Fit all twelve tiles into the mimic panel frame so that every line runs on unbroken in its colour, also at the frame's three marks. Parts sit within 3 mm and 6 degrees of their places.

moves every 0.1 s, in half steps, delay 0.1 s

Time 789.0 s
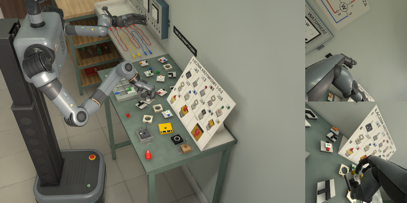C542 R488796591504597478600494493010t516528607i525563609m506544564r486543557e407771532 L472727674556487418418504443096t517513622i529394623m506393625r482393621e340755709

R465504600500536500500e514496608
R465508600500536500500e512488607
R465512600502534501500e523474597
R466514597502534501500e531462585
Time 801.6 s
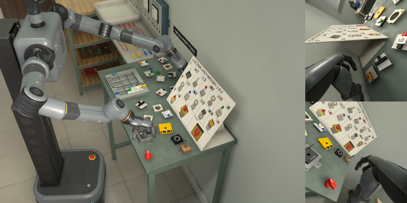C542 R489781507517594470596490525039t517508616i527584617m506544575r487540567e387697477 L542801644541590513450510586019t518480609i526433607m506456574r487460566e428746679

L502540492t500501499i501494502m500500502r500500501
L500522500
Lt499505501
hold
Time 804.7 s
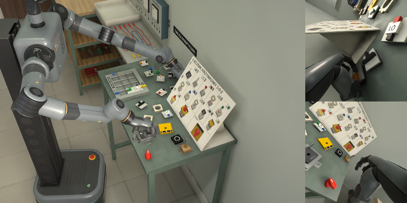C542 R489781507517594470596490525039t517508616i527584617m506544575r487540567e387697477 L543813642541590514449510586012t517474608i526435609m506456568r487460560e429747673

L497482501
L490464502500504500500
L475452502500510500500m500499498r500499498
L452450504500522500500
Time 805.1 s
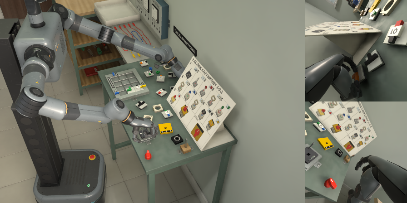C542 R489782507517594470596490525039t517508616i527584617m506544575r487540567e387697477 L542809642541590514450510586012t517474608i526435609m506456565r487459558e428747677

L428460504499532502500
L419470504499536502500
L417480503500536500500
L419486504497536501500
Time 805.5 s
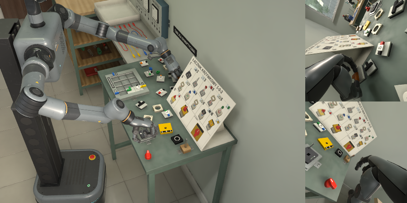C542 R489781507517594470596490525039t517508616i527584617m506544575r487540567e387697477 L529799643544590505469510595012t517474608i526435609m506455564r487458557e419748692

L419488504497538501500
L419490504499538502500
L419492504499536502500
L421494505499536502500
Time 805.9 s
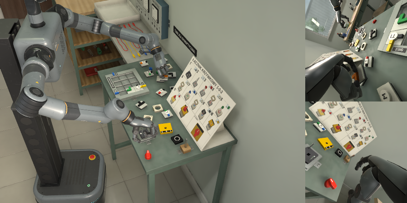C542 R489781507517594470596490525039t517508616i527584617m506544575r487540567e387697477 L511797643544590493496510599012t517474608i526435609m506455564r487458556e410748703

L421496505499538502500e470488532
L421496505499538502500e470486530
L421500505499536502500
L421500503499536502500
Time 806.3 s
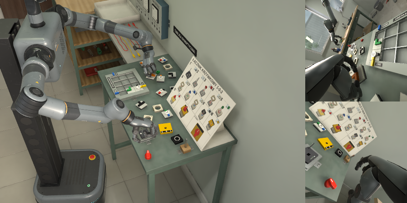C542 R489781507517594470596490525039t517508616i527584617m506544575r487540567e387697477 L493795644540590482523510597012t517474608i526435609m506455564r487458556e402746710

L421502503499538502500
L421504505499538502500
L421504505499536502500
L421506503499536502500
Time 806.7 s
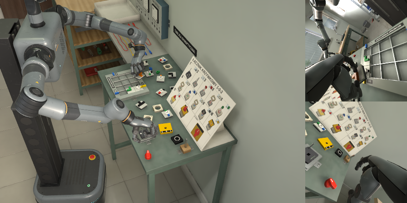C542 R489781507517594470596490525039t517508616i527584617m506544575r487540567e387697477 L474796644532590470551510586012t517474608i526435609m506455564r487458556e394745716

L421510503499536502500
L421512503499536502500
L423514504500536500500e481488513
L435518503500532500500e484492510
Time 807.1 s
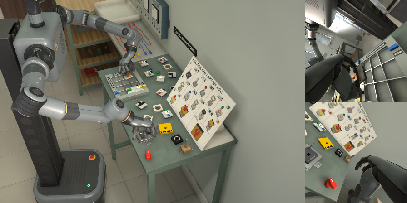C542 R489781507517594470596490525039t517508616i527584617m506544575r487540567e387697477 L458797645524590464569510571012t517474608i526435609m506455564r487458556e389744718

L446522502499524502500e489498504
L467522500499516502500
L484518501499508502500
L494512499
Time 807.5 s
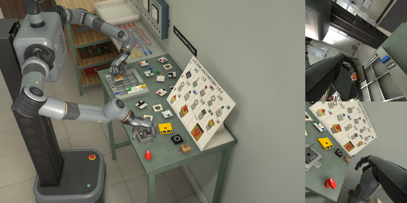C542 R489781507517594470596490525039t517508616i527584617m506544575r487540567e387696477 L446802645517590459581510557012t517474608i526435609m506455564r487458556e387743720

L498504499
hold
hold
L500504500502502501500
L500512500
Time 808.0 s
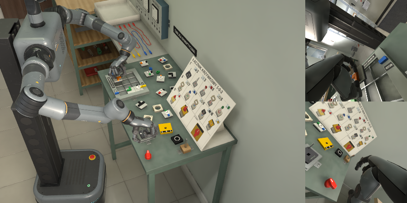C542 R489781507517594470596490525039t517508616i527584617m506544575r487540567e387697477 L445803645516590459582511556012t517474608i526435609m506455564r487458556e386743719

L502516501
L500518500
L500518500
L500516500501500498500
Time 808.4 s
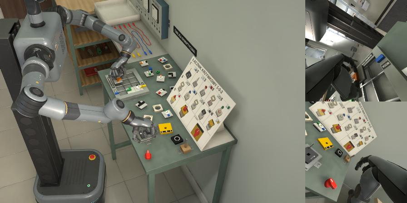C542 R489781507517594470596490525039t517508616i527584617m506544575r487540567e387697477 L446806645515590459583511555012t517474608i526435609m506455564r487458556e387745718

L500514500
L500512500
L500512500
L499512502
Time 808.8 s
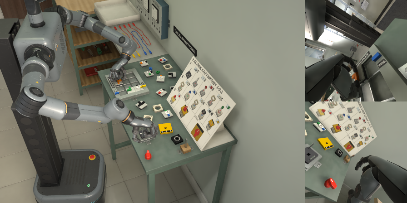C542 R489781507517594470596490525039t517508616i527584617m506544575r487540567e387697477 L446810645516590460583510555012t517474608i526435609m506455564r487458556e387746717

L499508502
hold
hold
Lt501498499i500503499
Lt500500499i500501500
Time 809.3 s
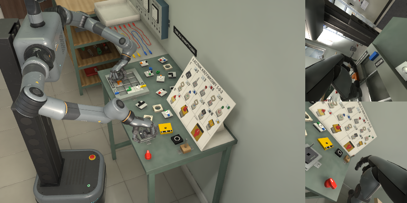C542 R489781507517594470596490525039t517508616i527584617m506544575r487540567e387697477 L446811645516590460583510555013t517474607i526434609m506455564r487458556e387747717

Lt500501500i500499500
Lt500502500i500498500
Lt500503500i500497500
Lt500503500i500497500
Lt500503500i500497500
Lt500501500i500497500
L500498500
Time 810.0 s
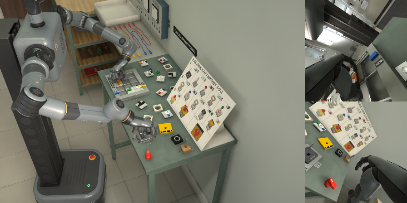C542 R489781507517594470596490525039t517508616i527584617m506544575r487540567e387697477 L446811645516590460583510555018t517478608i526431609m506455564r487458556e387747717

hold
L500490500m500501503r500501502
L498480499m500501507r500501505
L505470489m500502507r500501505
